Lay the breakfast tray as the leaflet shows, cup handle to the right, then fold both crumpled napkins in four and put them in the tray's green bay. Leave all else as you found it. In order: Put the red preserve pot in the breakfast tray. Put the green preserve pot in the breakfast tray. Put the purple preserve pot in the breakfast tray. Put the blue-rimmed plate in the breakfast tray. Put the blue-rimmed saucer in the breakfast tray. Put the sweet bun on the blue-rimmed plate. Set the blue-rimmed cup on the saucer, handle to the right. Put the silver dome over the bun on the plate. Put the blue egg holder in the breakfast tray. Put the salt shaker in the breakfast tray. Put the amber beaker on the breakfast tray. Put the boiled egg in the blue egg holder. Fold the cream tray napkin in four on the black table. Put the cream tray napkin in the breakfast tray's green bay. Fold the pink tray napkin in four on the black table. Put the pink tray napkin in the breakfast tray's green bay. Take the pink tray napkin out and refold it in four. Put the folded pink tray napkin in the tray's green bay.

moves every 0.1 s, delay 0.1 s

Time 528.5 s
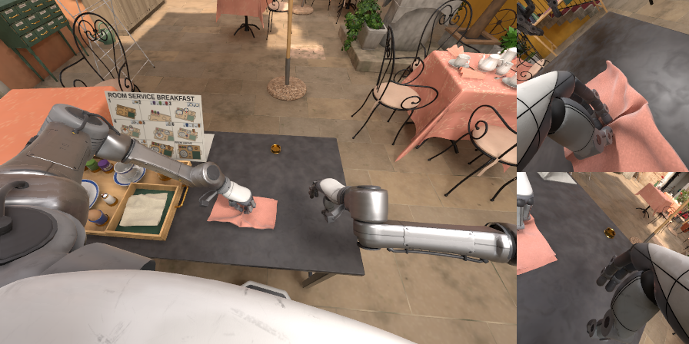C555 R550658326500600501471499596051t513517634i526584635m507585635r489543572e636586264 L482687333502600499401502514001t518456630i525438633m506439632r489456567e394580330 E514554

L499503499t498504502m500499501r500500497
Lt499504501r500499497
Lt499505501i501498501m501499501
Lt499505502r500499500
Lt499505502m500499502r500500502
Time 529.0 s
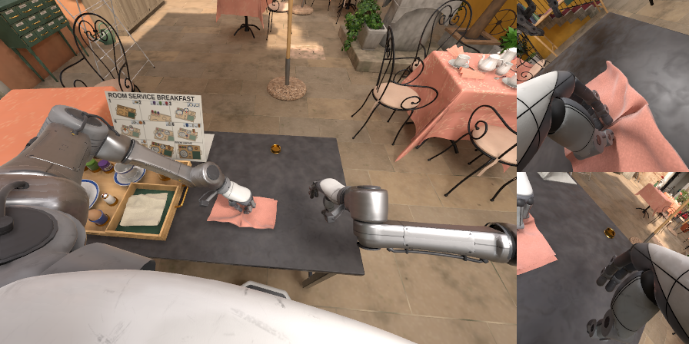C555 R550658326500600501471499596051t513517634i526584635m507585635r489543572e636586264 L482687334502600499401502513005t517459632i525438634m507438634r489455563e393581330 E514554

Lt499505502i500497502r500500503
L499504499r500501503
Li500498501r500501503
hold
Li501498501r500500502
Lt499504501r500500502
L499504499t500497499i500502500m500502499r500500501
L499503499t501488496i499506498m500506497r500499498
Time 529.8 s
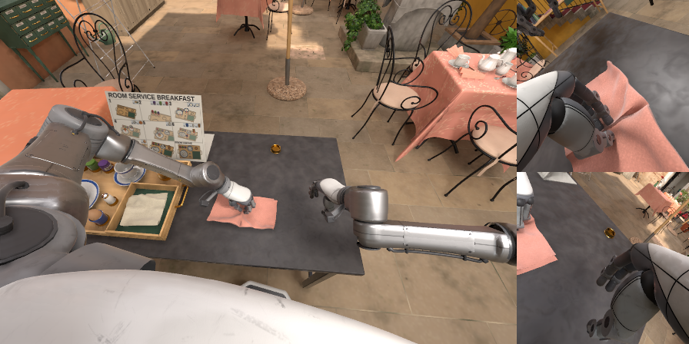C555 R550658326500600501471499596051t513517634i526584635m507585635r489543572e636586265 L482687334502600499401502514004t517459632i525439634m506440634r489456569e393581330 E514554

Lt502480492i498509496m500510495r500500497
Lt501482493r500500497
Lt501482493i499509497r500500497
Lt501483493m499507497r500499497
Lt501483493r500499497
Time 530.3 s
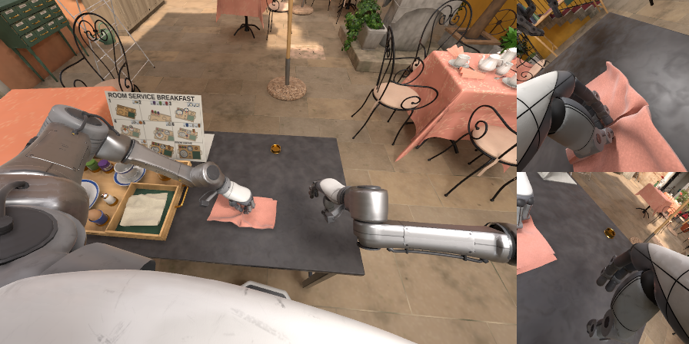C555 R550658326500600501471499596051t513517634i526584635m507585635r489543572e636586264 L482687334502600499401502513000t518457632i525440634m507442633r489455564e393581330 E514554

Lt501482493i498510497m499508497r500499497
Lt501482493
Lt501481493r500499498
L500499499500500500500t502480492i498511496m499509496
L499499499t502480492
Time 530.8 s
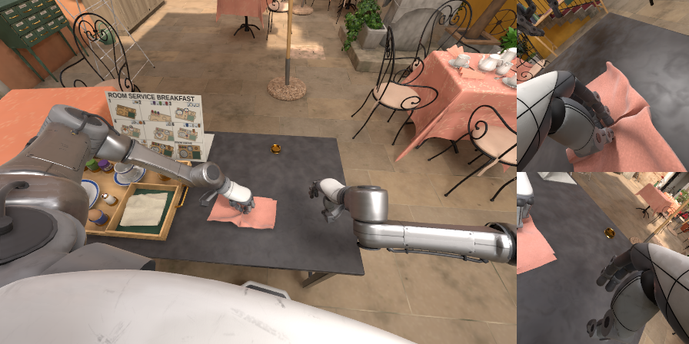C555 R550658326500600501471499596051t513517634i526584635m507585635r489543572e636586264 L482687334502600499401502513000t517457632i525441634m507442634r489454561e393580330 E514554

Lt502480492
L498497499501500501500t502480492
L499492499t502480492
L499487499t502480491m500510495
L500484499t502480491i498511496
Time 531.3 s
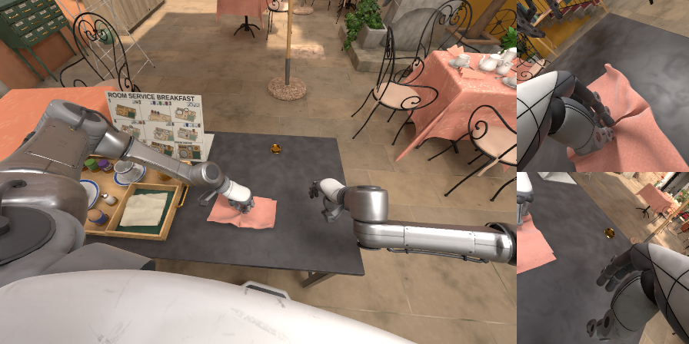C555 R550658326500600501471499596051t513517634i526584635m507585635r489543572e636586264 L482684333501600500401501513000t518456633i525441634m506443634r489454561e394577331 E514554

L499483499t502480491
L500482499t502480491
L499481499t502480491i497511496
L498481499t502479491
L499481498t502479491
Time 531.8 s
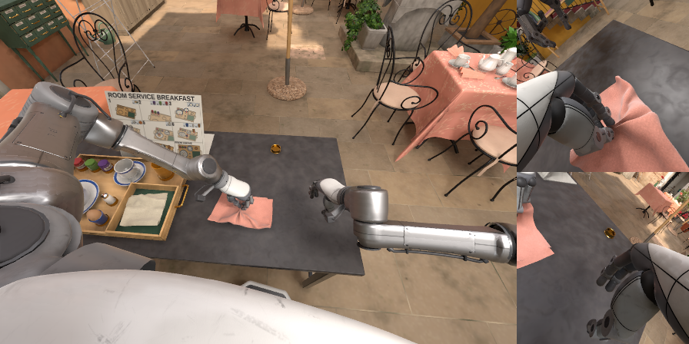C555 R550658326500600501471499596051t513517634i526584635m507585635r489543572e636586264 L481675333501600500401501513000t518457633i526442635m507443634r489454561e393568333 E514554

L499482498500499500500t502479491m499511495
L499482499t502479491
L498482499t502479491
L498482498t502478491i497511495
L498481498t502478491
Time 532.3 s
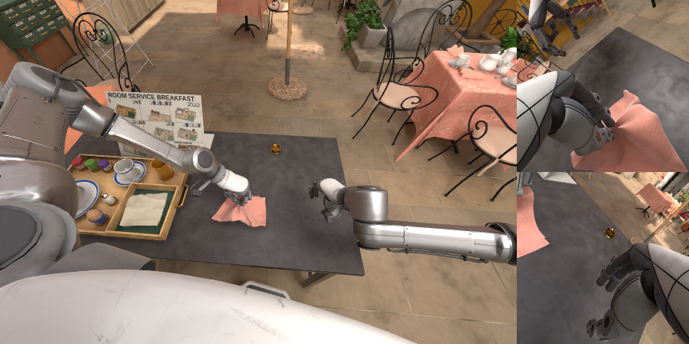C555 R550658326500600501471499596051t513517634i526584635m507585635r489543572e636586264 L480665333501600500401501512000t517457633i525442635m508443634r489454561e391559334 E514554

L499481498t502478491
L499481498500499501500t502478491i498512495
L499481499t502478491
L499482498t502478491
L498482499t502478491m498511495
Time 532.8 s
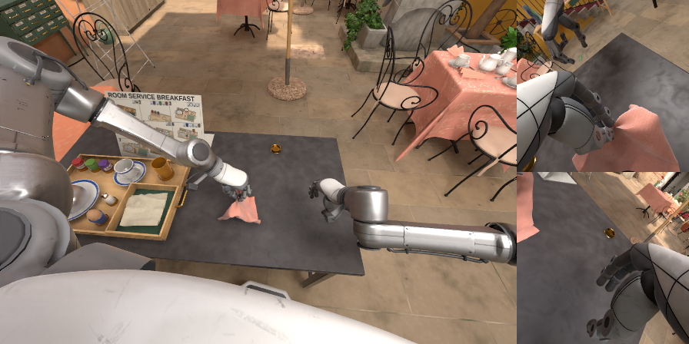C555 R550658326500600501471499596051t513517634i526584635m507585635r489543572e636586264 L479656333501600500401500512000t517456633i525443635m508443634r489454561e391549334 E514554

L498482498t502478490
L498482498t502478490
L499482498t502477490m498512494
L499485499t502477490
L499487499500499500500t502477490
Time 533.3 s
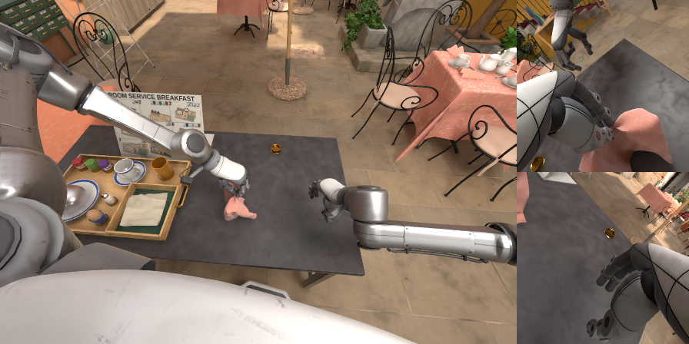C555 R550658326500600501471499596051t513517634i526584635m507585635r489543572e636586264 L479647333500600500401500511000t517457633i525443635m509443635r489454561e389541333 E514554

L499490499t502477490i497512495
L500493499t502477490
Lt502477490
L500498499t502477490
Lt502477490
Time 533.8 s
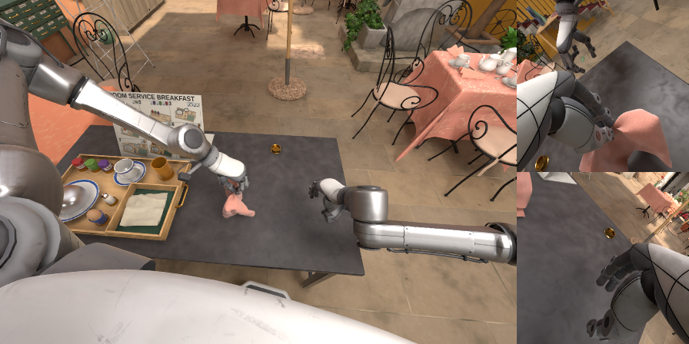C555 R550658326500600501471499596051t513517634i526584635m507585635r489543572e636586264 L478645333501600500401500511000t517457633i525443635m509444635r489454561e389539332 E514554

Lt502477490
Lt502477490
Lt502477490
Lt502477490
Lt502477490
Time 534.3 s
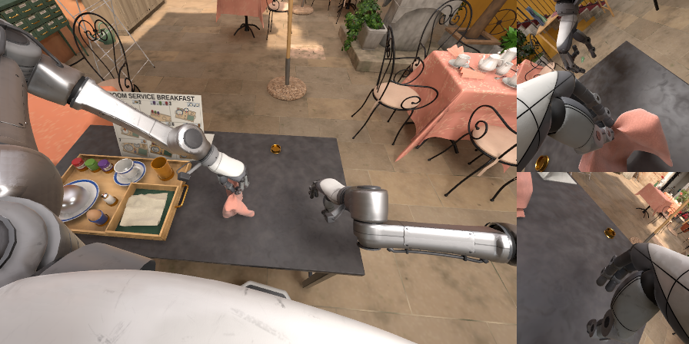C555 R550658326500600501471499596051t513517634i526584635m507585635r489543572e636586264 L478645333501600500401501511000t517457633i525443635m509444635r489454561e389539332 E514554

Lt502477490
Lt502477490
Lt502477490
Lt502477490
Lt502477490
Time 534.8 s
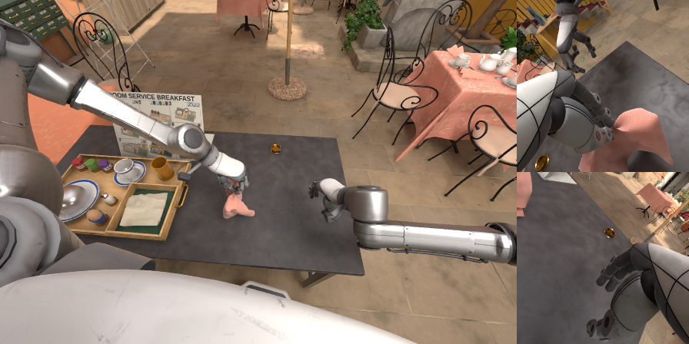C555 R550658326500600501471499596051t513517634i526584635m507585635r489543572e636586264 L478645333501600500401501511000t517457633i525443635m509444635r489454561e389539332 E514554

Lt502477490
Lt502477490
Lt502477490
Lt502477490
L498499498t502477490
L496499498t502477490
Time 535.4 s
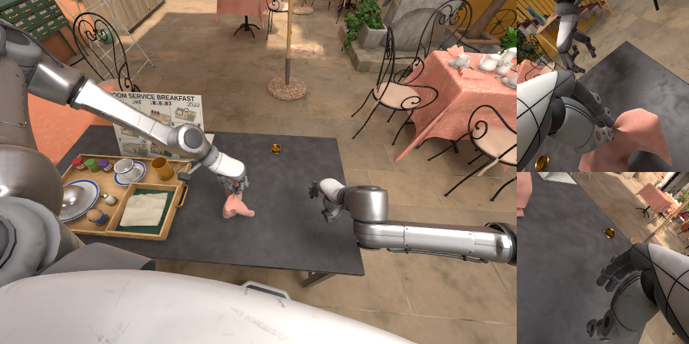C555 R550658326500600501471499596051t513517634i526584635m507585635r489543572e636586264 L478645333501600500401501511000t517457633i525443635m509444635r489454561e389539332 E514554

L493499498t502477490
L491499498t502477490
L487498497t502477490
L484498497t502477490
L482498497t502477490
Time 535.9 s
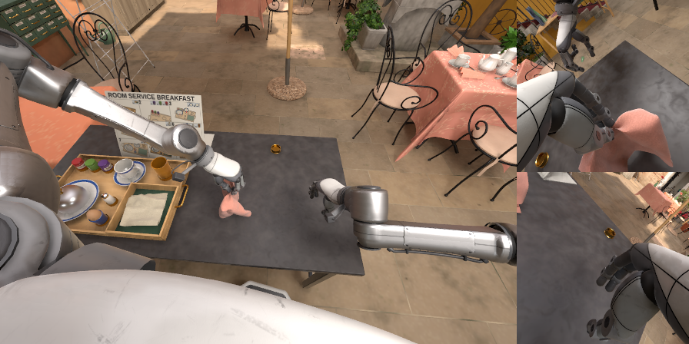C555 R550658326500600501471499596051t513517634i526584635m507585635r489543572e636586264 L473645332501600500401500511000t517457633i525443635m509444635r489454561e383539328 E514554

L479498497500499500500t502477490
L477498496t502477490
L477498497t502477490
L477499497t502477490
L477499497t502477490
